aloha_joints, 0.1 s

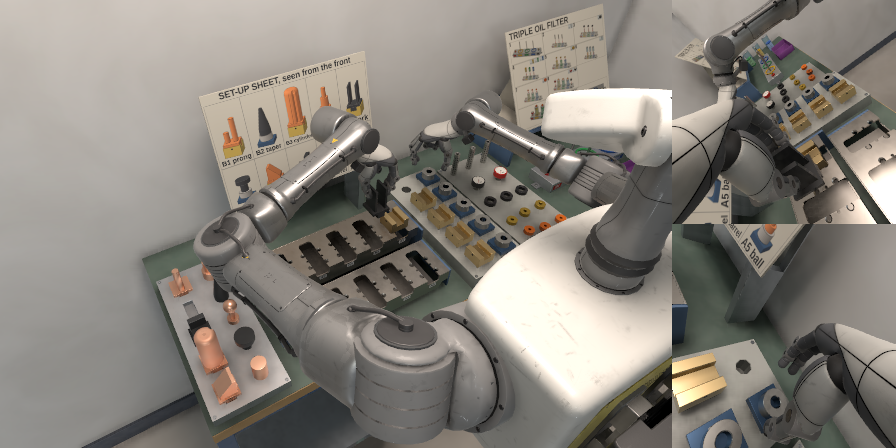R joints 37 45 -26 79 63 -61 -14, 742 -377 95, 0 0 -100, 85 53 0, 67, tips 12 10 134, 26 93 136, 7 92 136, -11 44 71. L joints 68 25 -59 93 82 -65 -17, 617 -103 207, -1 0 -100, 0 100 0, 28, tips 15 -30 134, 26 -74 135, 7 -74 135, -11 -47 60. Torso joints 867. Base. Camera -81 415 975, 61 -35 -71, -50 -86 0
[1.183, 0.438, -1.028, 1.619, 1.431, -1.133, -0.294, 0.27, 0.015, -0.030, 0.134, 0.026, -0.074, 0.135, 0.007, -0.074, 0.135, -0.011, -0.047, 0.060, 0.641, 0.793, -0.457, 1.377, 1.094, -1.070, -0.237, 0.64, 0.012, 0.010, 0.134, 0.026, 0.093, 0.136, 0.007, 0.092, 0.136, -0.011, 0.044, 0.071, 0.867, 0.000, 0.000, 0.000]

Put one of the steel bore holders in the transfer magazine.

[1.202, 0.343, -1.055, 1.553, 1.380, -1.105, -0.262, 0.13, 0.018, -0.061, 0.122, 0.024, -0.060, 0.131, 0.006, -0.057, 0.129, -0.011, -0.046, 0.060, 0.646, 0.778, -0.457, 1.320, 1.085, -1.042, -0.242, 0.64, 0.012, 0.009, 0.134, 0.026, 0.093, 0.136, 0.007, 0.093, 0.136, -0.011, 0.044, 0.070, 0.867, 0.000, 0.000, 0.000]
